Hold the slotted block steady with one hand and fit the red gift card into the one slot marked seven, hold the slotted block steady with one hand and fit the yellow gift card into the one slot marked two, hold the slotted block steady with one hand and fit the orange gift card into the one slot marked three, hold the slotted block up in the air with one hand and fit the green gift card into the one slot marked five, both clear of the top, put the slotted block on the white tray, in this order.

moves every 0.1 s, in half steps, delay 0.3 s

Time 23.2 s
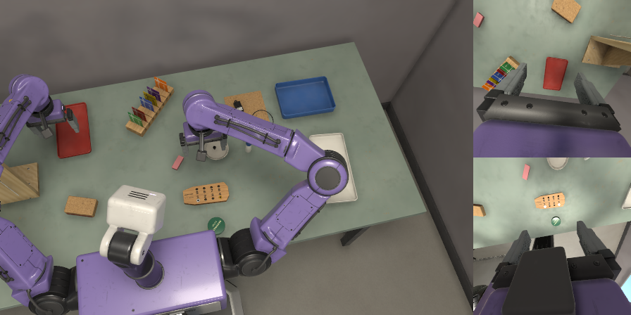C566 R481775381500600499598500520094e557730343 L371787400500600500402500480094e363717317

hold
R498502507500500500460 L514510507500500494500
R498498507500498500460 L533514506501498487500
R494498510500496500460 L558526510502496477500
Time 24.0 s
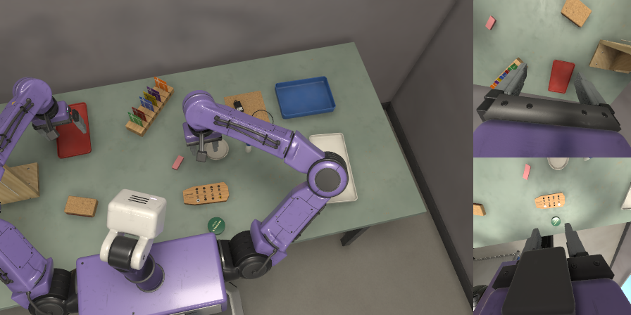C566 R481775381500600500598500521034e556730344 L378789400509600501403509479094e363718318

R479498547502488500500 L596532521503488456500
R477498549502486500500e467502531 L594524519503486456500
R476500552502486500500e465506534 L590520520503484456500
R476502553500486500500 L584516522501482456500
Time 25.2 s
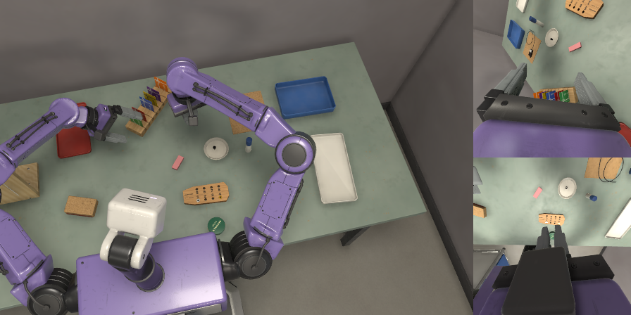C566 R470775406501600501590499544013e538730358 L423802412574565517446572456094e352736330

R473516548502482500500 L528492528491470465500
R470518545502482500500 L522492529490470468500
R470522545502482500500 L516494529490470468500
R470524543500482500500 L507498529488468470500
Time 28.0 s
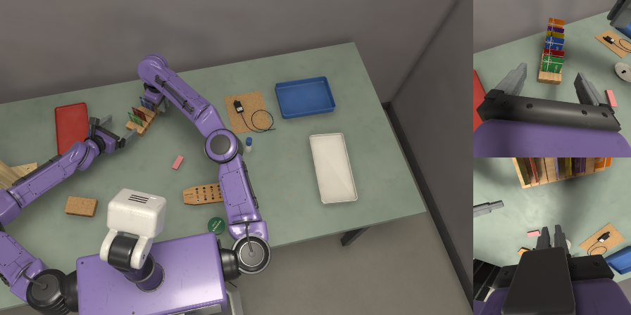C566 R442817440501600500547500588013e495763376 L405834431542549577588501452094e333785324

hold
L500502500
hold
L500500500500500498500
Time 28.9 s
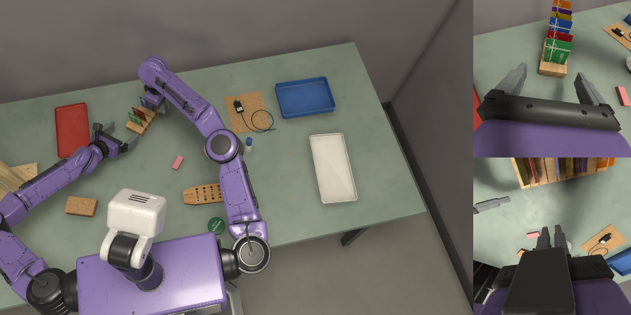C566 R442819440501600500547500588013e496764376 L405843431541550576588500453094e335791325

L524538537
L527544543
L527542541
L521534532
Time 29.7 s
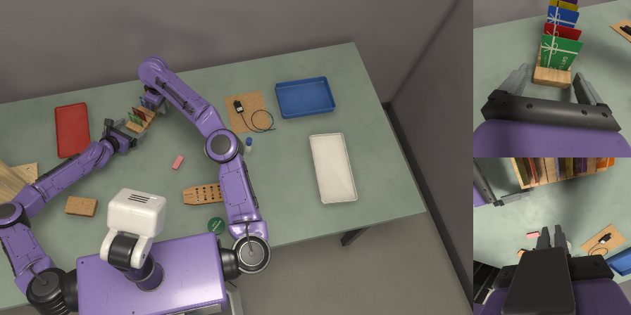C566 R442819440501600500547500588013e496763376 L412853441541550576588500452088e346796333

hold
L502500500500500500470
hold
L500500500
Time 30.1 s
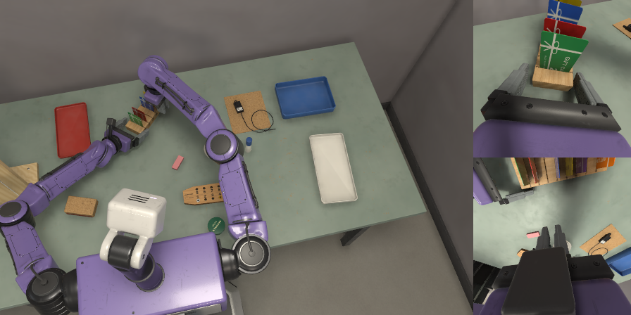C566 R442819440501600500547500588013e496763376 L412855442541550576588500453088e347797335

hold
hold
L502500491
L503500481
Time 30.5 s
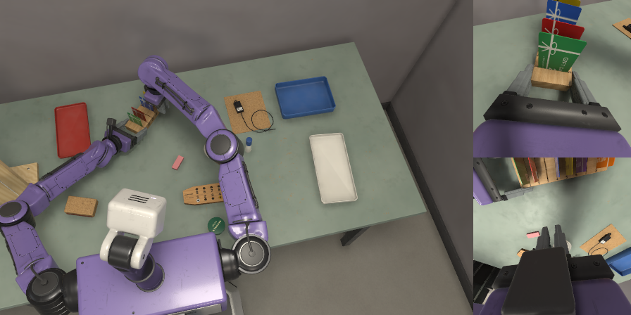C566 R442819440501600500547500588013e496763376 L412855442541550576588500453070e347797335

L506500459
R499498496 L509500438
R494500485 L512500418
R486502469 L515500403
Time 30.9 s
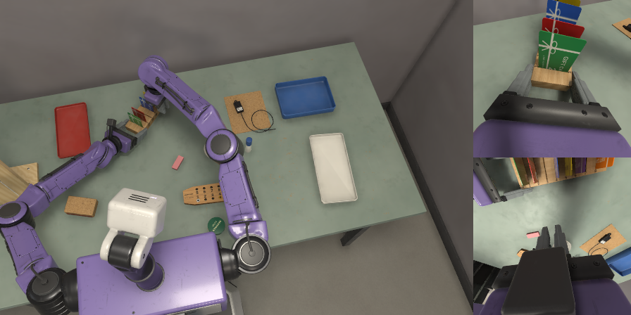C566 R442820440501600500547500588013e496764376 L413855441541550577588500453070e347798334

R471506441 L515500397
R456510416 L518500392
R447512396e529478499 L518498392
R442514387e518480497 L517500395
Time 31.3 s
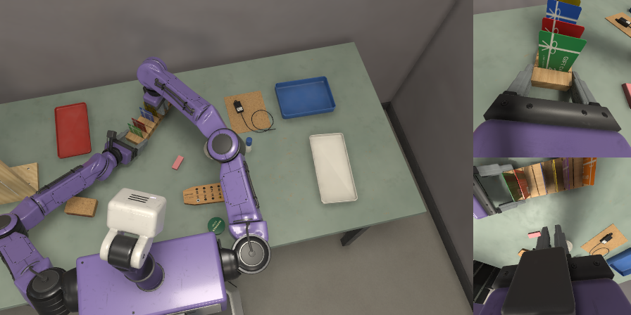C566 R441820438501600500547500588013e497762376 L414855428540550577588500453070e340803325

R441514383e505482497 L516500407
R442518387e495486495 L515498420
R451534405 L511498439
R464548431 L508498459
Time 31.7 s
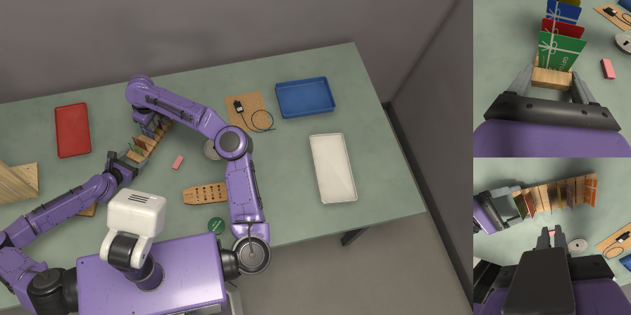C566 R432822422501600501547499588013e502758376 L416855409540550577589500453070e334806313

R480550462
R492540484 L502500493
R499524496 L501498498
R501512498500500502500
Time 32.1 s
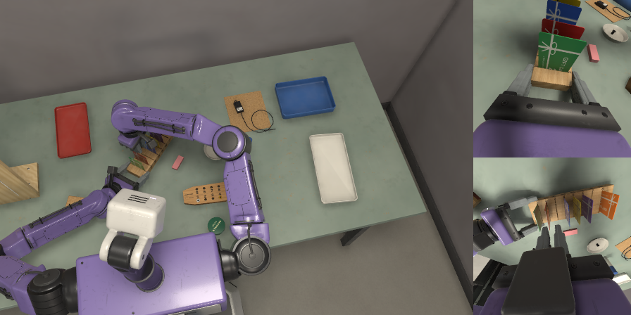C566 R423827404501600500547499588013e500757375 L418855397541550576588500453070e331806306

hold
hold
hold
hold
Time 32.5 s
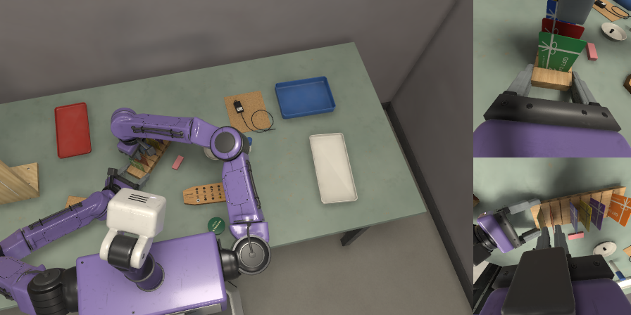C566 R422833402501600500547500588013e499759376 L418855397541550576588500453070e331807305

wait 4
R500506500
R500516502
R499528502
R499536502
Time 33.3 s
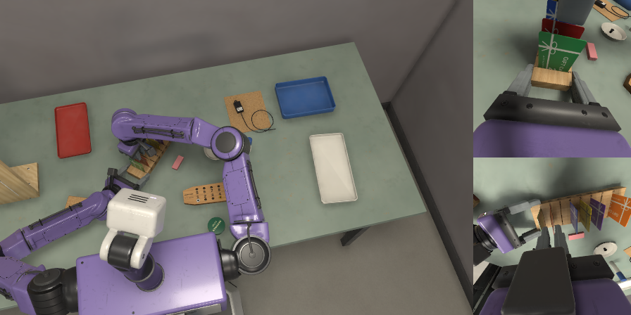C566 R422833402500600500547500588013e500759376 L418855397541550576588500453070e331806305

R498532500e497522503
R500524500
R500512500
hold
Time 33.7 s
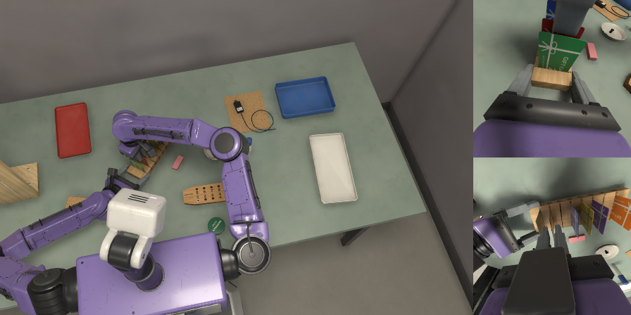C566 R422837403500600500547500588013e499761376 L418855397541550576588500453070e331806305

hold
hold
R500500500500500500487
hold
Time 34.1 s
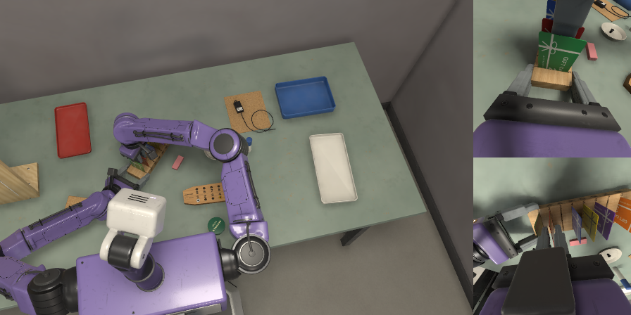C566 R422840403500600500547500588013e499763376 L418855397541550576588500453070e331807305

hold
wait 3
R502484500
R502464500
R500432500
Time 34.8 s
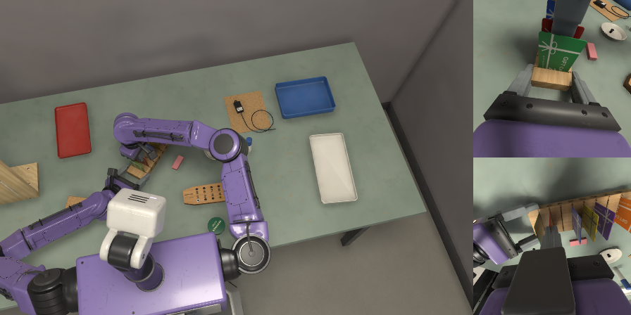C566 R422840403500600500547500588000e499763376 L418855397541550576588500453070e331807305

R500408500e508456492
R504390509e510456491
R514390523
R531416556
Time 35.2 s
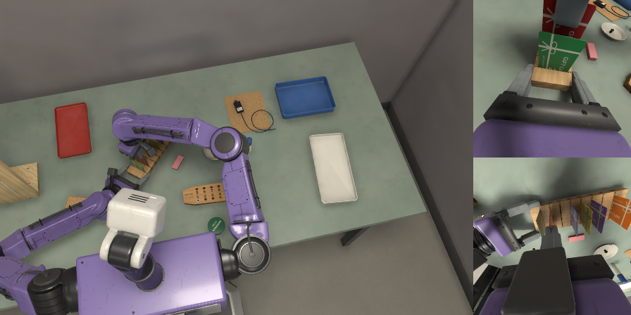C566 R422830403500600500547500588000e500758375 L418855397541550576588500453070e331807305

R545452586
R555484604
R559504609e501534510
R550538592
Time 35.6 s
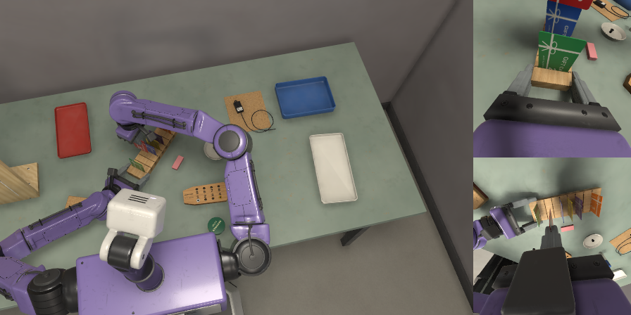C566 R425815409500600500547500588000e501753374 L418855396541550576588500453070e331806306

R538570569
R522590540
R508588516
R501570504
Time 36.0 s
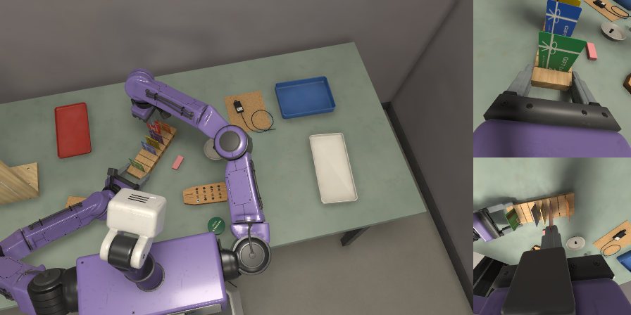C566 R435817427500600500547501588000e502757376 L418855397541550576588500453070e331806305

R500550500
R500526498
hold
hold
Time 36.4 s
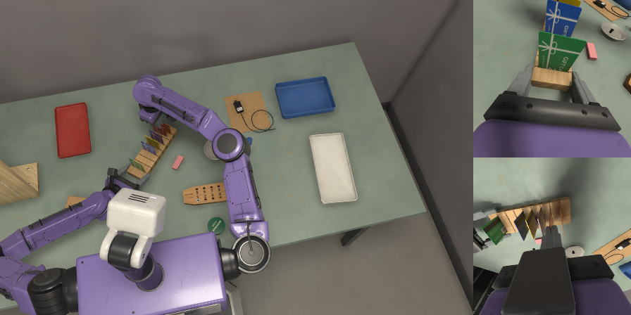C566 R437833430500600500547500588000e500766377 L418855397541550576588500453070e331806305

hold
R500500500
R500502500
R500506500
R500508498
R500508498
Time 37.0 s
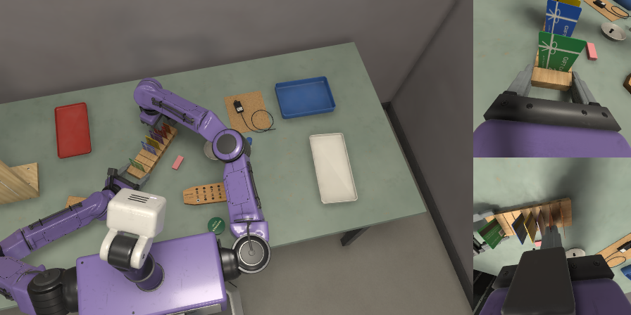C566 R437834430500600500547500588000e500766377 L418855397541550576588500453070e331806305

R500508498
R500510500
R500512500
R500514500e500516502
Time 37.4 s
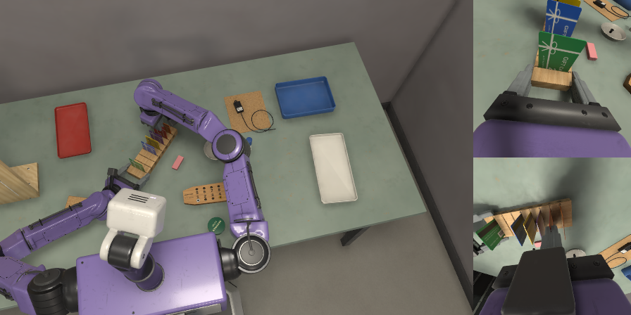C566 R437836430500600500547500588000e500767377 L418855397541550576588500453070e331807305

R500514500
R502512500
R502512500
R500512500
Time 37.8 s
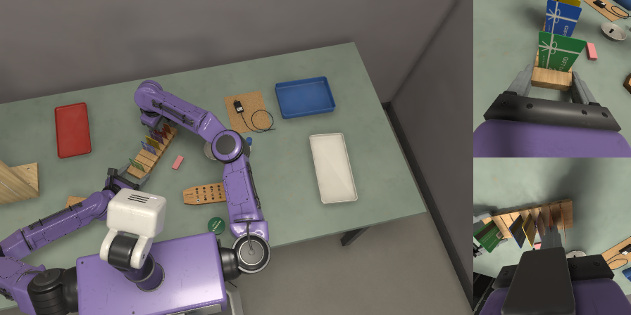C566 R437838430500600500547500588000e500768377 L418855397541550576588500453070e331807305

hold
hold
L500500500500500500500
hold
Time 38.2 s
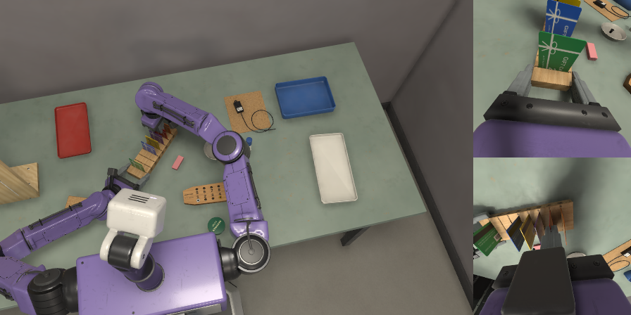C566 R437840430500600500547500588000e500770377 L418855397541550576588500453070e331807306

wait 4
R500500500500500500513
hold
hold
hold
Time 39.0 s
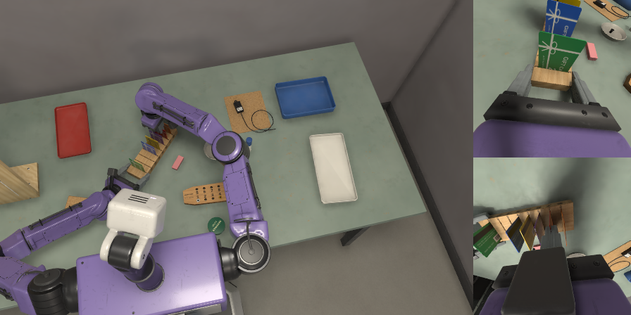C566 R437840430500600500547500588000e500770377 L418855397541550576588500453070e331807305

R501498498
R501490498
R500478500
R496460491
R489446480
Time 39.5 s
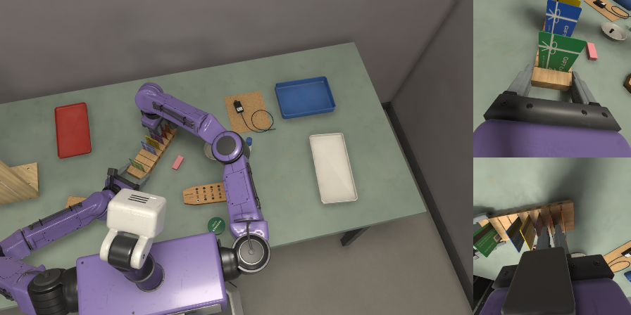C566 R437840430500600500547500588013e500770377 L418855397541550576588500453070e331807305

R478458456
R467484436
R471518441e502500501
R481542466
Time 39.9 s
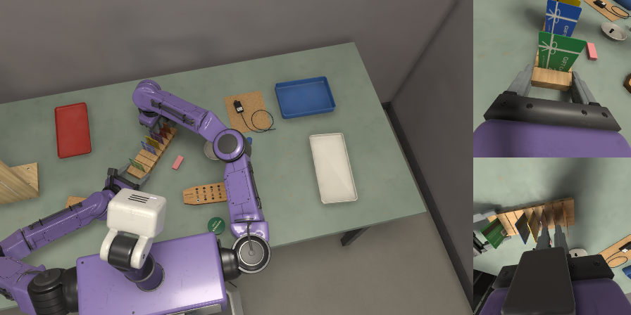C566 R435833428500600501547500588013e501766377 L418855397541550576588500453070e331807305

R495548487
R499538496
R500522498
hold
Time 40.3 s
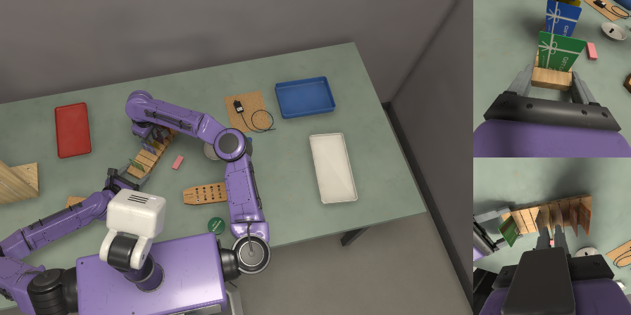C566 R431836419500600500547500588013e502764377 L418855397541550576588500453070e331807306

R500502500
hold
hold
R500498500500500500487
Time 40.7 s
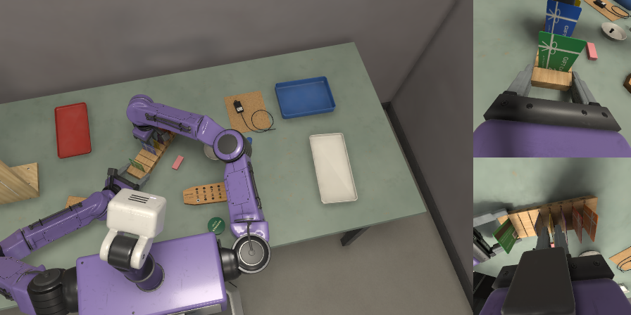C566 R431840419500600500547500588013e501767377 L418855397541550576588500453070e331807306

hold
hold
R500500500
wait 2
R500486500
R500466500
R500434500
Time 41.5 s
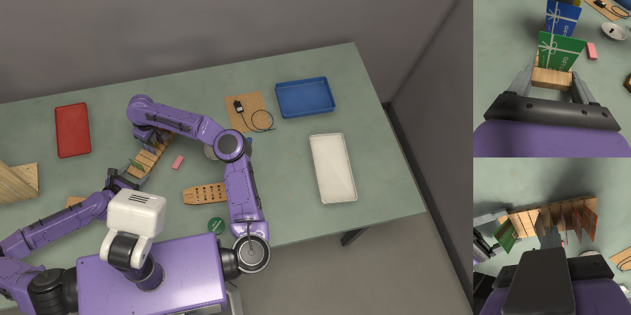C566 R431840419500600500547500588000e501767377 L418855397541550576588500453070e331807305

R500410498e509460494
R496392491e508450490
R488392476e501448487
R472418447e495450487
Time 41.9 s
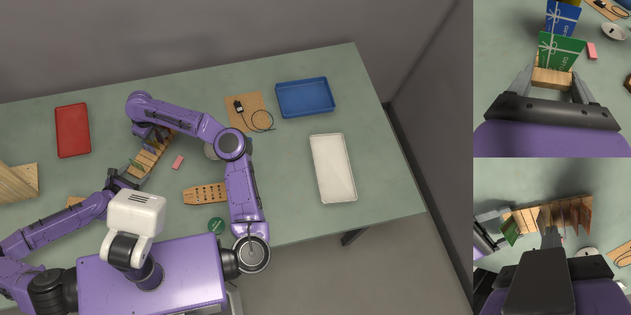C566 R431833419500600500547500588000e502764377 L418855397541550576588500453070e331806306

R459458420e491464488
R456516418e488490495
R467562434e486518503
R480586464
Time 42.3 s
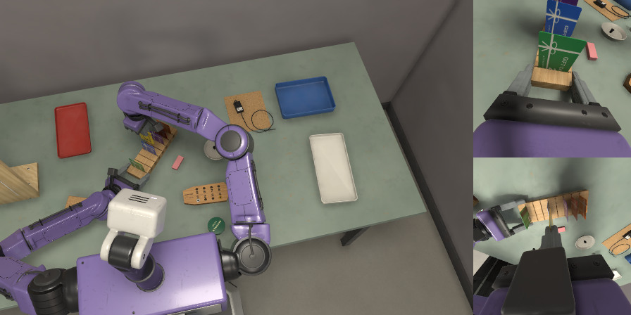C566 R426815411500600501547500588000e502753375 L418855397541550576588500453070e331807306

R492588484
R499570496
R500548498
R500524500
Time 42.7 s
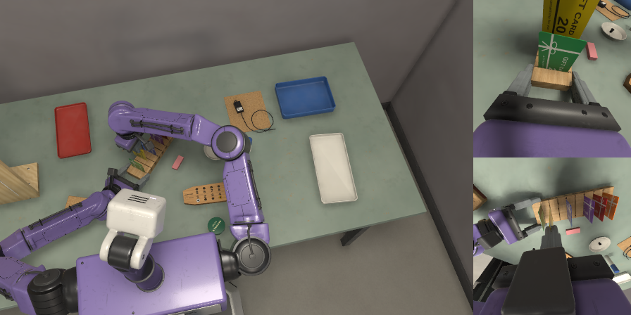C566 R422826403500600500547499588000e500755375 L418855396541550576588500453070e331807306

R500510500
hold
hold
hold
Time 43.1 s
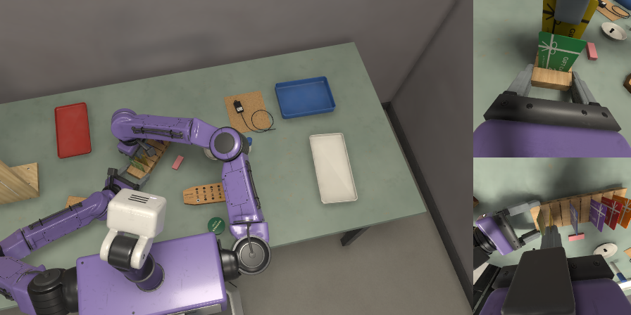C566 R422834403500600500547500588000e499760376 L418855397541550576588500453070e331807306

hold
R500500500
R500504500
R500506500
R500508500
R500510500
R500512500
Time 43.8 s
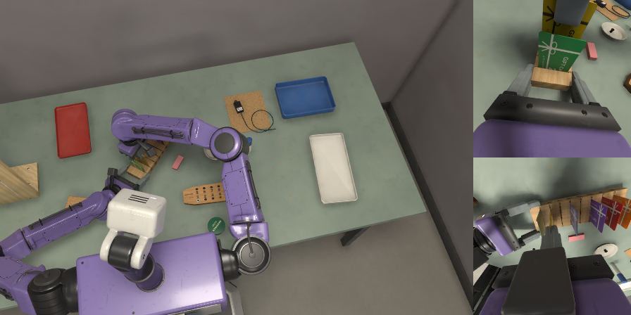C566 R422835403500600500547500588000e499760376 L418855397541550576588500453070e331807306

R500512500
R500512500
R500512500
R500514500
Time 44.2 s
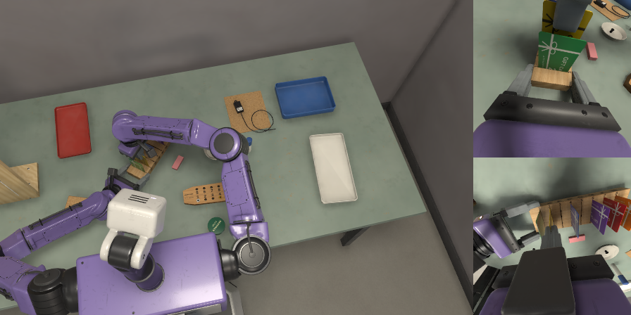C566 R422836403500600500547500588000e499761376 L418855397541550576588500453070e331807306

R500514500
R500512500
hold
hold
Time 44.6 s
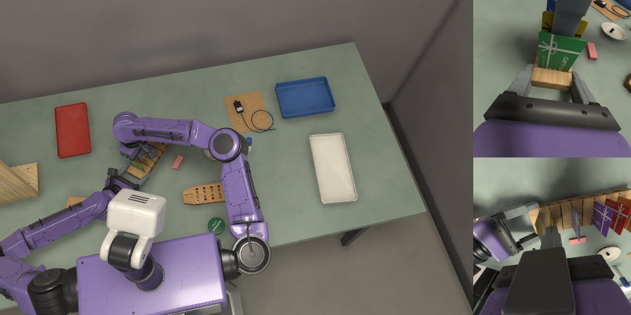C566 R422839403500600500547500588000e498762376 L418855397541550576588500453070e331807306

hold
R500500500500500500513
hold
hold
hold
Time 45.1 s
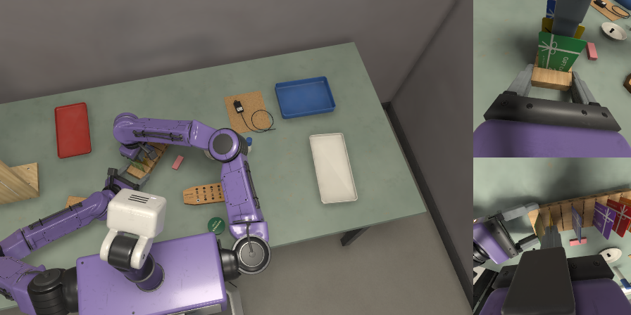C566 R422840403500600500547500588000e498762376 L418855397541550576588500453070e331807306

R500498500
R500488500e502502501
R502474501
R510456514
R519446534
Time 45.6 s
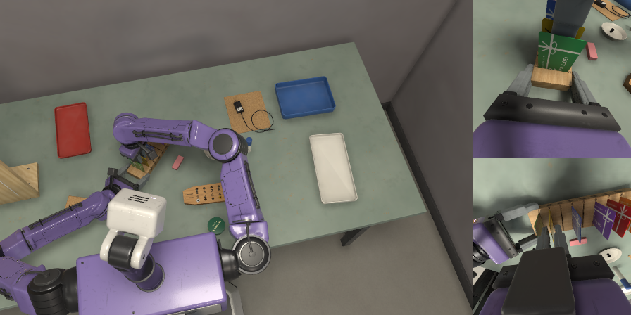C566 R422840403500600500547500588013e498762376 L418855397541550576588500453070e331807306

R532458562
R545480586
R552496600e510524506
R555500604e504534507
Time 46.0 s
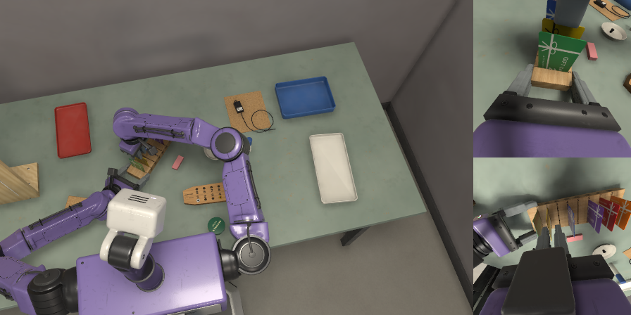C566 R424832406500600500547500588013e501760376 L418855397541550576588500453070e331807306

R555504602
R551508596
R539528571
R521548542
